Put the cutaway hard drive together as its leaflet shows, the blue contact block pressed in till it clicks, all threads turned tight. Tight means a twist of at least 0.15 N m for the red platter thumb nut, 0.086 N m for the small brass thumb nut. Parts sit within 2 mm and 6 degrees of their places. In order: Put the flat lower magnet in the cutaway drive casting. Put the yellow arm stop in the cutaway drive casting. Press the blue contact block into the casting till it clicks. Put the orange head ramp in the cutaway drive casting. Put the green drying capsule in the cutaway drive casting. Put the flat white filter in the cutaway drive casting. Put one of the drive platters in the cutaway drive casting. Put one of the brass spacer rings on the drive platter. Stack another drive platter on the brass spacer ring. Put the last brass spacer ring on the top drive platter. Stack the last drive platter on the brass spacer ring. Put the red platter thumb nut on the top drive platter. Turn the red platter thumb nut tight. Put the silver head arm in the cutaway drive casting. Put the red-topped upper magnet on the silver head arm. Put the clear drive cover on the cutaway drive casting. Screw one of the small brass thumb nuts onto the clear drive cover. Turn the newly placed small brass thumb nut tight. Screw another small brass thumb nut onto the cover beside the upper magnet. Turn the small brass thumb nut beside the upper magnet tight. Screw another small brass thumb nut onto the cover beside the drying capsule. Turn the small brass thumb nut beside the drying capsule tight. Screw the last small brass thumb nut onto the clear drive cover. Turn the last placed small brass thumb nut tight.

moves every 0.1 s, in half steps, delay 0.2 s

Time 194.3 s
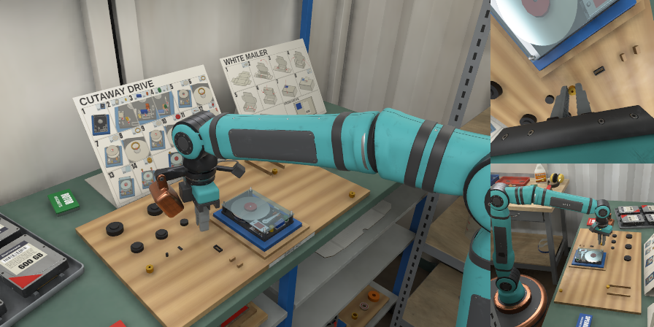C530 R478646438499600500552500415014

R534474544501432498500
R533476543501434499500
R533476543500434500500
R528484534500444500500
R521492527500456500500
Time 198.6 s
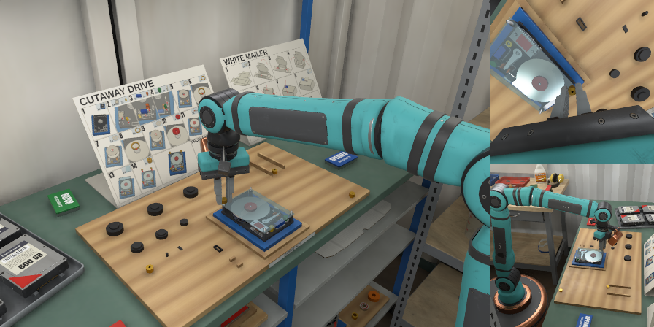C530 R488643452500600499400500491014

R502500500500636500500
R502500499500636500500
R502500499499634498500
R501500498500634500500
R503498499498634499500
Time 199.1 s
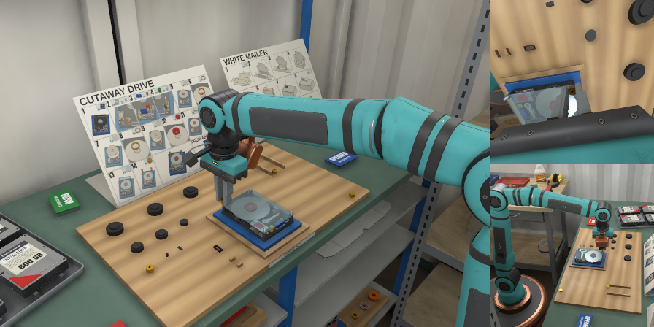C530 R488643452499600500442500581014

R503498499500632500500
R502498498498614500500
R502498498500590500500
R501498498499554498500
hold
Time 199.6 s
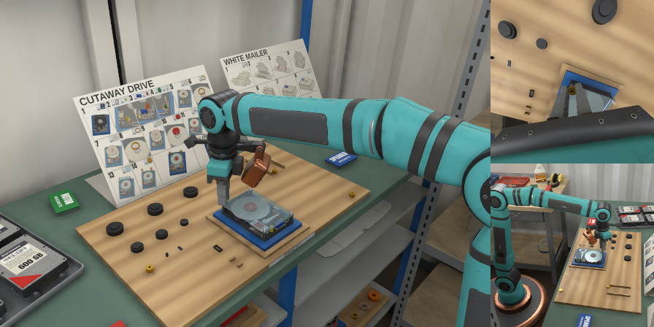C530 R488643452499600500535500594014

hold
hold
R503498498498500501510
R503498498498500501507
hold
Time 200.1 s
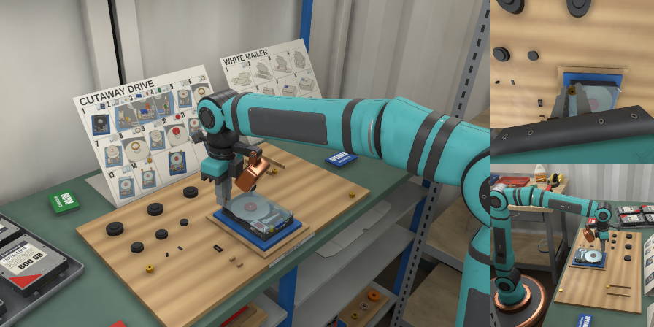C530 R488643452500600500550500586018

hold
R499498498502498499500
R499498498502484499500
R501496497500464500500
R502496499500428500500
R502496499500396500500
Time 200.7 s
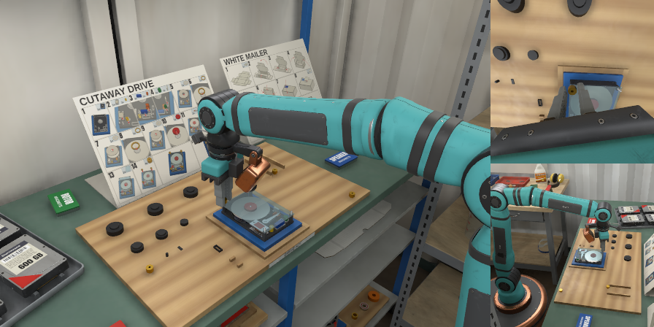C530 R488643452500600500546500589021

R502498499500374500500
R502498498500368500500
R502498498500366502500
R501498498499366502500
R501498498500366500500
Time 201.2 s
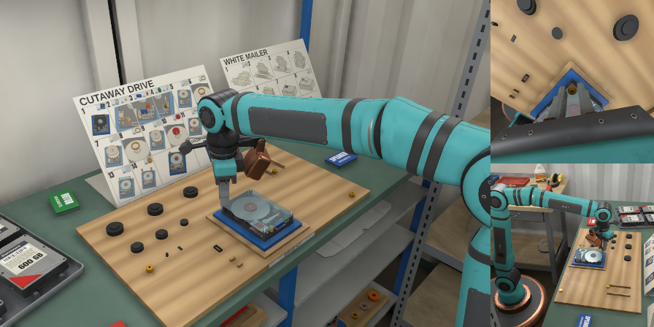C530 R488643452500600500454500589021

R501498498502368501500
R502496499501368502500
R502496499501368502500
R502498499500366500500
R500498498500366500500
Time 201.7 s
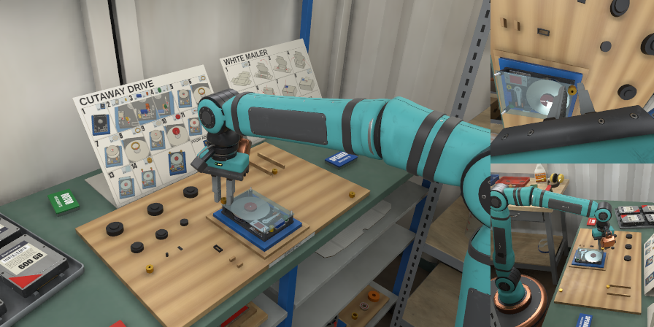C530 R489643452500600500400500505021

R500498498500366500500
R501498498501368503500
R503498499501368503500
R501498499500366500500
R502496499500366500500
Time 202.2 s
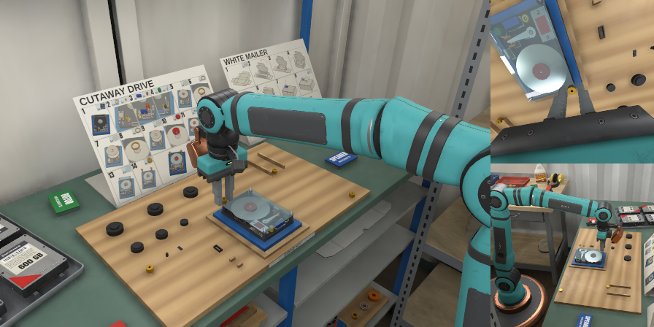C530 R488643452500600500437500423021

R501498497500366500500
R502498500500368500500
R502498498500368500500
R501498498500366500500
R501496498500366500500
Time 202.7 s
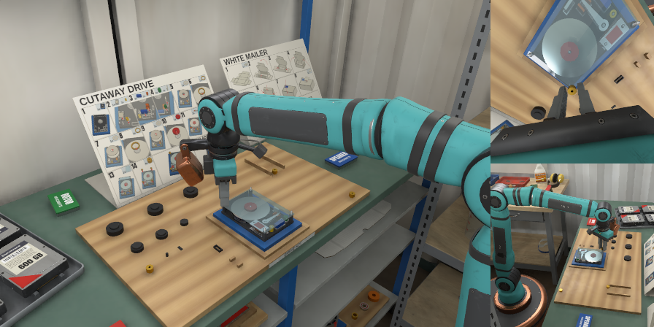C530 R489643452500600500535500406021

R501496498500366500500
R502498499500368500500
R502498499500374500500
R502498499500388500500
R500496500500426500500
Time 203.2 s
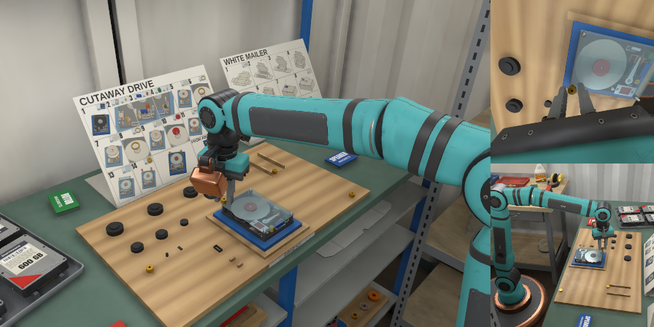C530 R489643452500600500599500483021

R500498498500464500500
R500498498
R500498498500500500494
hold
hold
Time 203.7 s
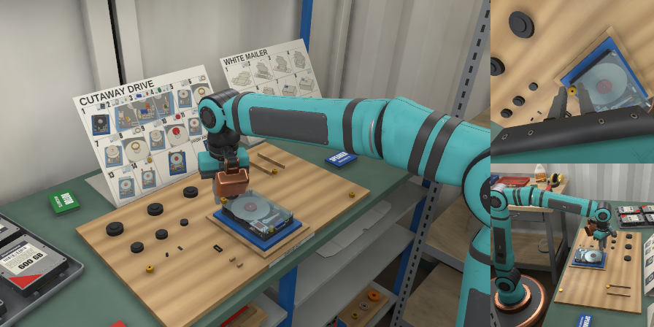C530 R488643452500600500597500526021

R502498499500500500495
hold
R501498498500500500495
R501498498500508500500
R501498498500546500500
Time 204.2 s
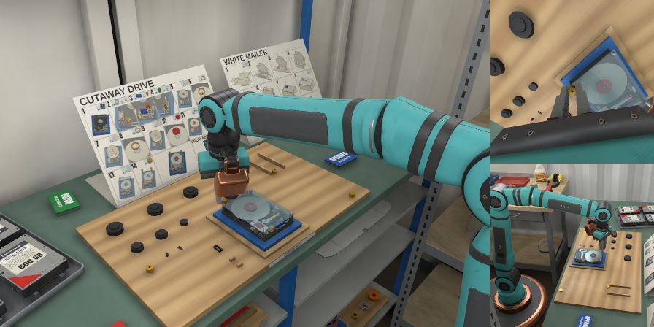C530 R488643452500600500597500525014

R500498498500590500500
R502498498500620500500
R502498498500630500500
R502498498500630500500
R501498497500632500500
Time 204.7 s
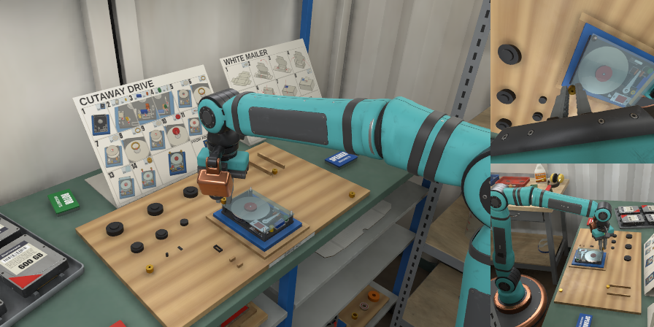C530 R488643452500600500592500462014

R501498497500632500500
R501498499500632500500
R501498498500632500500
R501498498500632500500
R500498498500632500500
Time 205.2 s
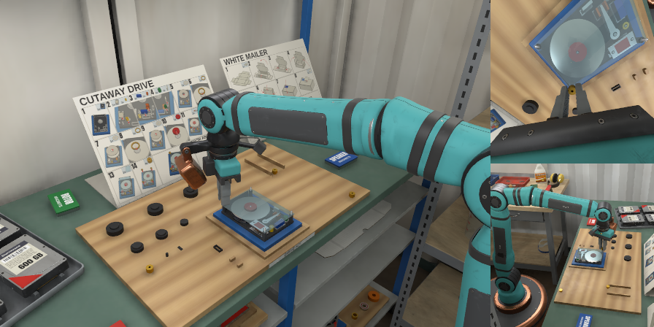C530 R489643452500600500515500401014

R500498498500632500500
R501498498500632500500
R502498499500630500500
R502498499500630500500
R501498498500632500500
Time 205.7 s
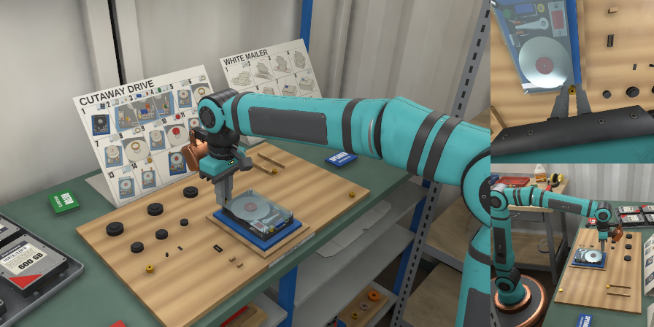C530 R488643452500600500423500436014

R501498498500632500500
R501498498500632500500
R502498498500632498500
R502498498500632498500
R502498499499632498500
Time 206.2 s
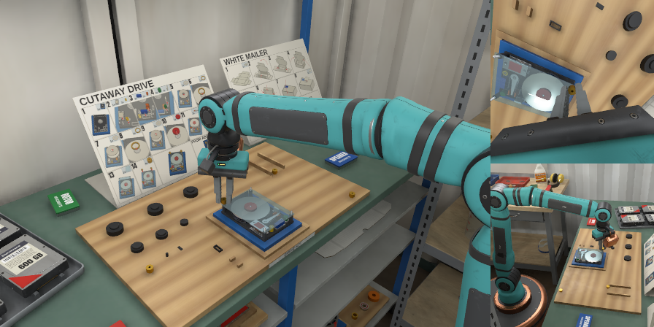C530 R488643452499600500406500533014

R502498499500632500500
R501498499500632500500
R501498498500632500500
R501498498498630499500
R502498498498626500500
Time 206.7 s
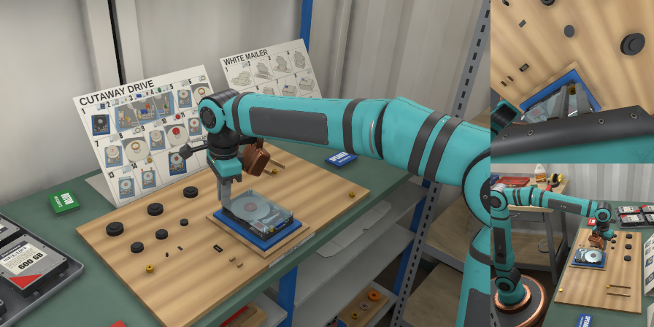C530 R488643452499600500480500598014

R502496498498602500500
R502496498500570500500
R501496497500536500500
hold
hold
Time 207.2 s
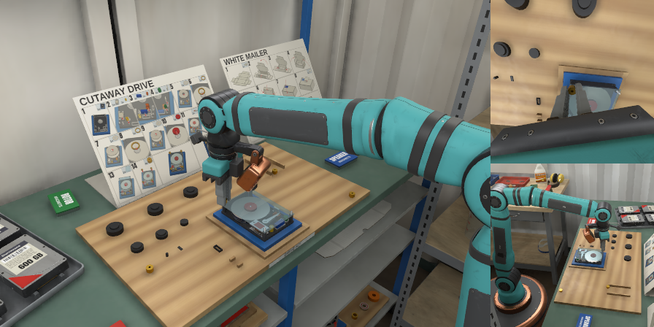C530 R488643452500600500549500587014

hold
R502496499500500500510
R502496499500500500507
hold
hold
R501500497500498500500
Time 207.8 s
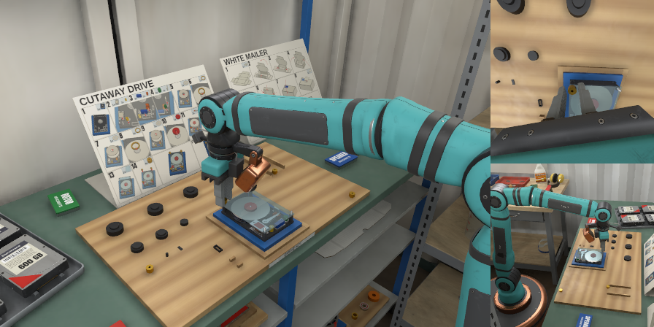C530 R489643452500600500550500586021

R501500497500484500500
R501500497500464500500
R502498499500428500500
R502498499500396500500
R502498499500374500500
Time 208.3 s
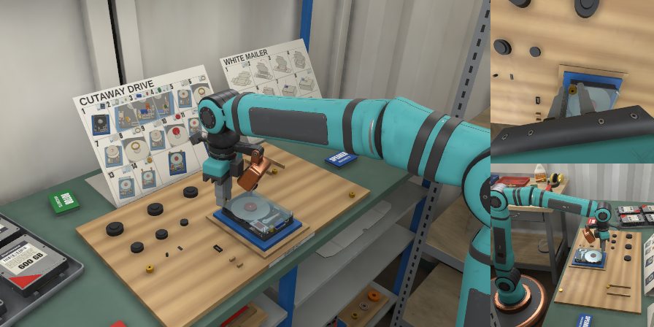C530 R488643452500600500532500595021

R502498498500368500500
R500498498500366500500
R501498498502366501500
R501498498502366501500
R501496498502368501500
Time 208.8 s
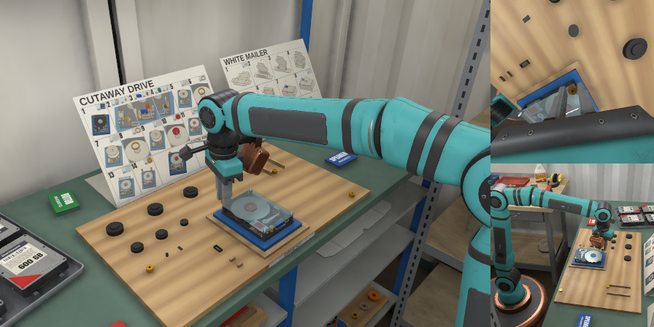C530 R488643452500600500436500577021

R502496499500368500500
R502498499500368500500
R502498499500366500500
R502498498500366502500
R502496498500366502500
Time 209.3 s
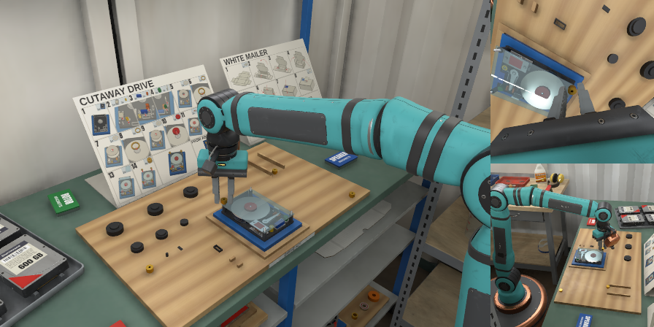C530 R488643452500600500401500484021

R501498498499366502500
R501498498500366500500
R501498499500368500500
R502498499500368500500
R502498499501368502500
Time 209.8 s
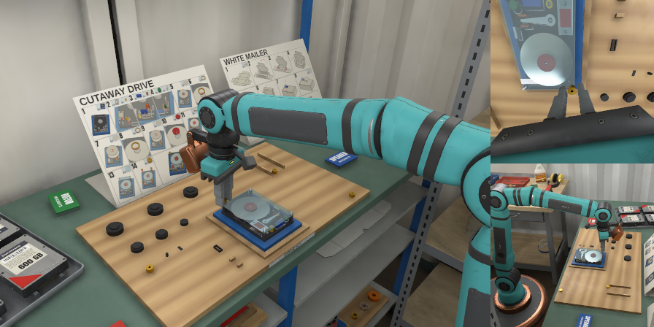C530 R488643452500600500464500407021

R500498500500366502500
R502498498500366500500
R500496498500366500500
R501498498500366500500
R501496498500368500500
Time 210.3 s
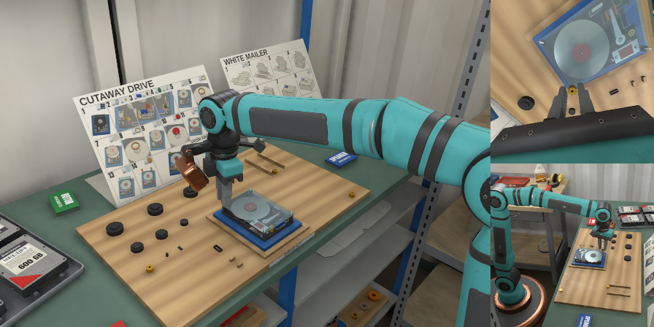C530 R489643452500600500563500422021

R502498499500368500500
R502498499500374500500
R502498499500388500500
R502498498500426500500
R500498498500464500500
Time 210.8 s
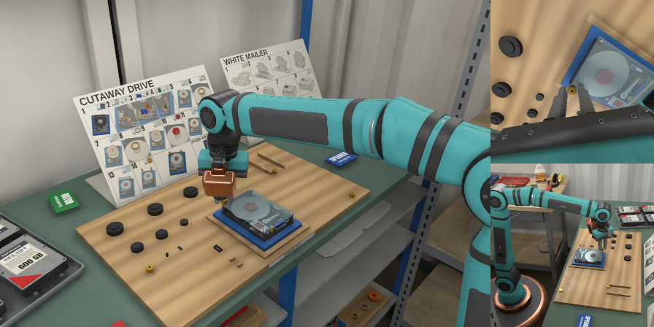C530 R489643452499600500599501510021

hold
R500498498500500498494
hold
R501496498500500500494
hold
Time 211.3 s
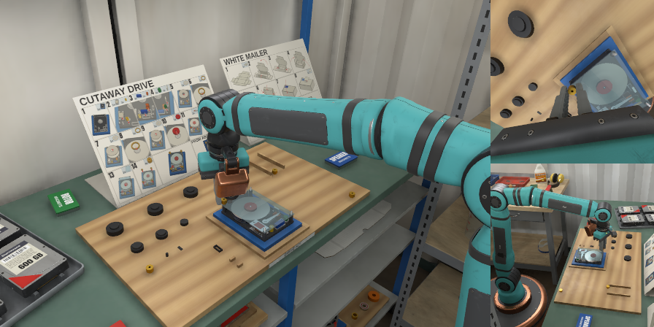C530 R488643452500600500597500526015

R500496500500508500495
R500496500500546500500
R500496500500590500500
R500496500502622500500
R502496500502632500500
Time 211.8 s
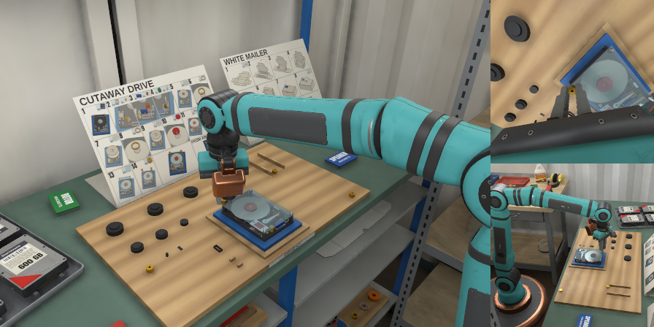C530 R488643452500600500600500502014

R502496500500632500500
R502496499501632502500
R502496499501632502500
R501496499501632501500
R501496498500632500500
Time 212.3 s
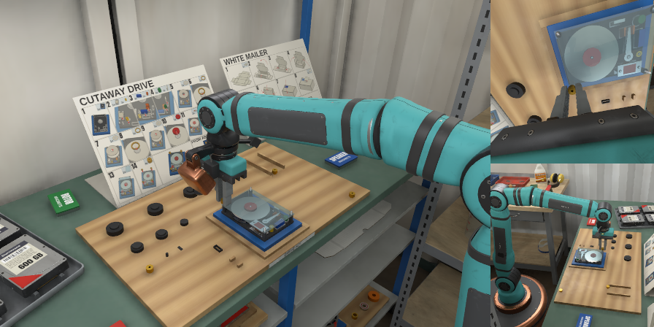C530 R488643452500600500553500415014

R503496499500632500500
R502496498500632500500
R502496498500632500500
R501496498500632500500
R502496499500632500500
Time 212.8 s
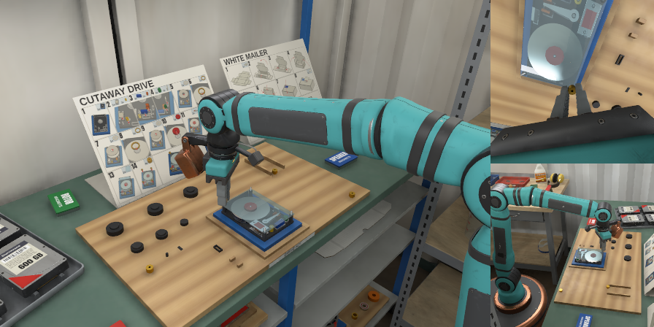C530 R488643452499600500455500411014

R502496499499632498500
R501496498500630497500
R501496498501630498500
R501496498501632498500
R502496498500632500500
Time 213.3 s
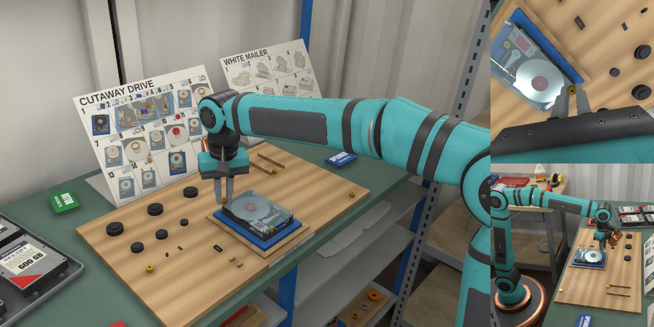C530 R488643452500600500400500492014

R502496498500632500500
R501496497500632500500
R501496497500632500500
R500496497500632500500
R501496498500632500500
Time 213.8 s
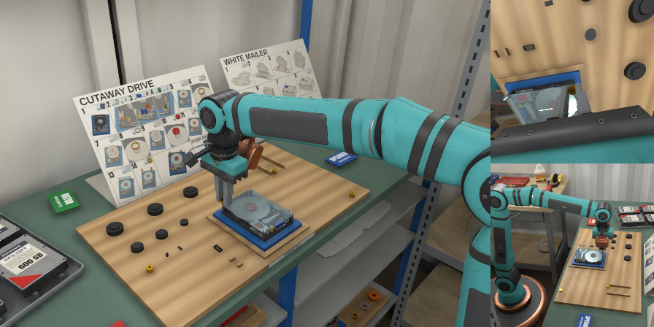C530 R489643452500600500443500582014

R501496498500632500500
R500496498500626500500
R500496498500600500500
R500496498500570500500
R499496498500536500500
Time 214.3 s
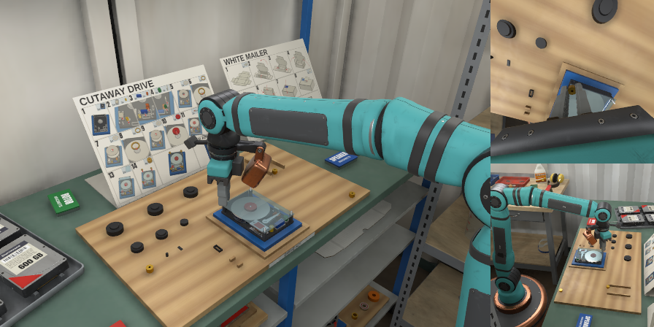C530 R489643452500600500536500593014

hold
hold
hold
R502496499498500501510
R502496499498500501507
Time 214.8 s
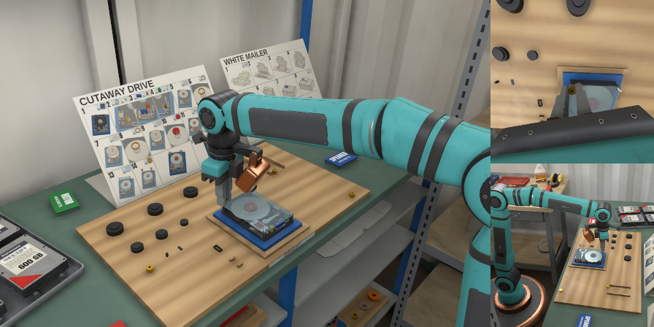C530 R489643452500600500550500586014

R502498499500498500500
R501498497500484500500
R501498497500464500500
R502498499500428500500
R502500499500394500500
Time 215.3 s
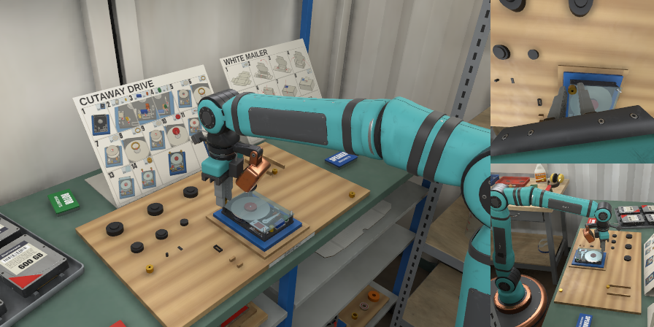C530 R488643452500600500539500592021

R500498500500374500500
R500498498500368502500
R500498498502366502500
R502498499502366501500
R503498499502366501500
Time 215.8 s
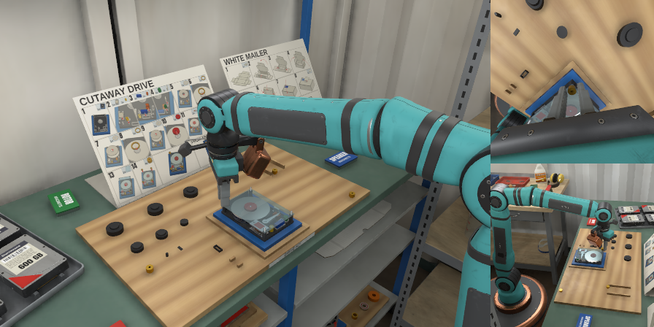C530 R488643452500600500454500589021

R501498498500368500500
R502498499500366500500
R501496497500366500500
R501496498501366502500
R502498498500368502500
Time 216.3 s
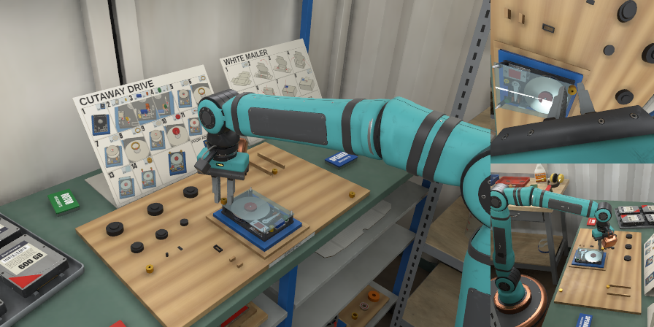C530 R488643452500600500400500505021

R502498498500368500500
R501498498500368500500
R501498498500366500500
R501498499500366503500
R502498499501366502500
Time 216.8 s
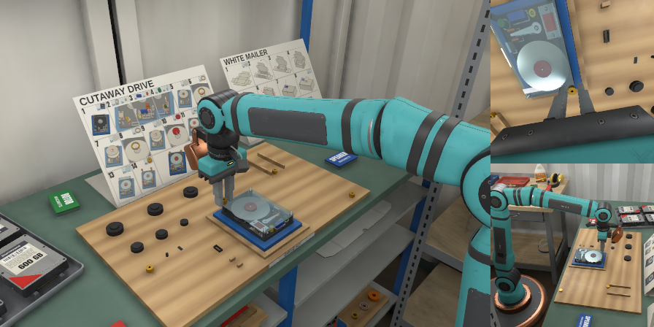C530 R488643452500600500445500416021

R502496499500368500500
R500496500500368500500
R500498500500366500500
R500498498500366500500
R502498496500366500500
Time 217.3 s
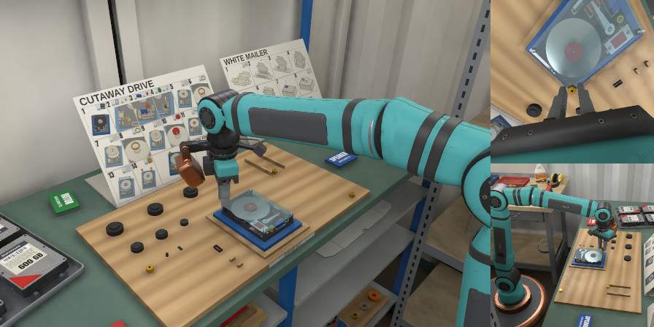C530 R488643452500600500545500411021

R501498498500368500500
R502498499500368500500
R502498499500374500500
R502496499500386500500
R502498500500424500500
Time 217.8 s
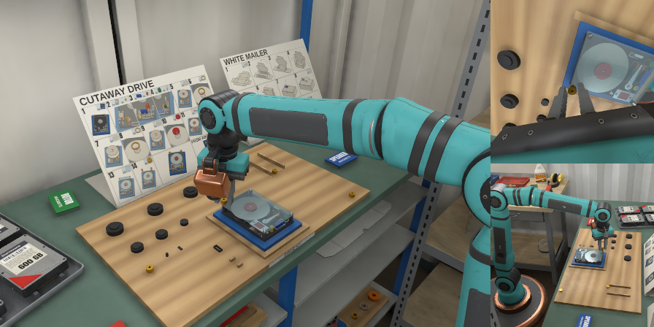C530 R488643452500600500600500493021

hold
R500498498
R501496498500500500494
hold
hold
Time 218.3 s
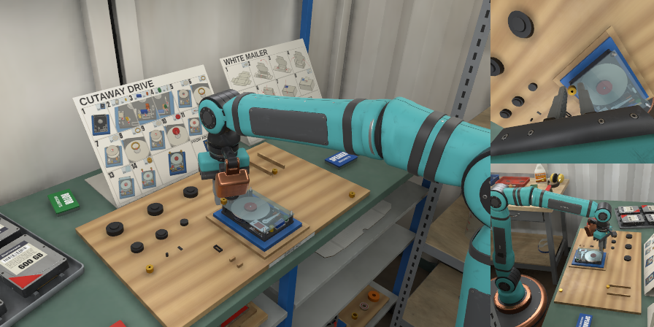C530 R488643452500600500597500526021

hold
hold
hold
R501498498500500500495
hold
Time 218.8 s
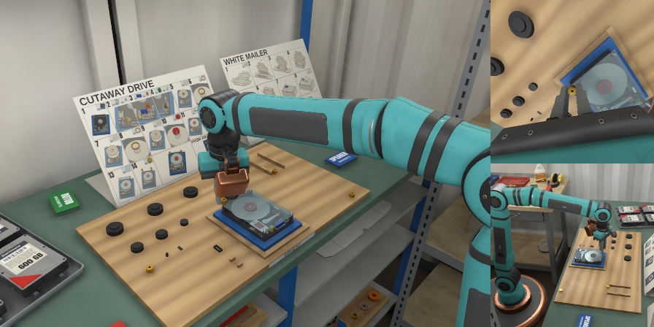C530 R488643452500600500597500526015

R501498498500508500495
R501498498500546500500
R500498498500590500500
R502498498500620500500
R502498498500630500500
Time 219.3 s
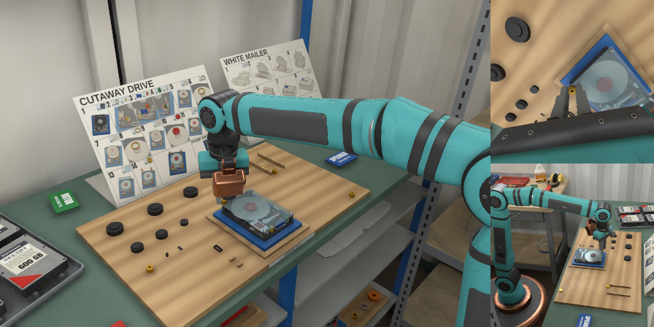C530 R488643452500600500600500501014

R502498498500632500500
R501498497500632500500
R501498497500632500500
R501498499500632500500
R501498498500632500500
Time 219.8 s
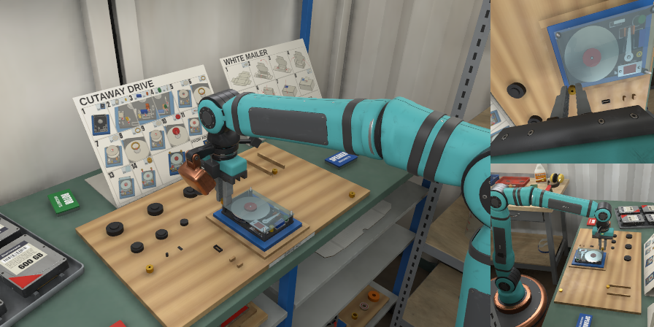C530 R489643452500600500553500415014

R501498498500632500500
R500498498500632500500
R500498498500632500500
R501498498500630500500
R502498499500630500500
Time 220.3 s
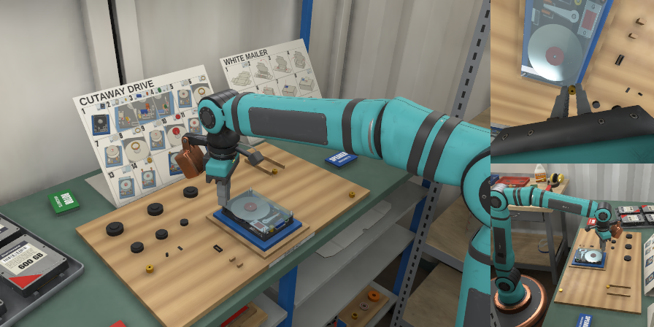C530 R489643452500600500446500416014

R502498499500632500500
R501498498500632500500
R501498498500632500500
R501498498501632498500
R500498498500632498500
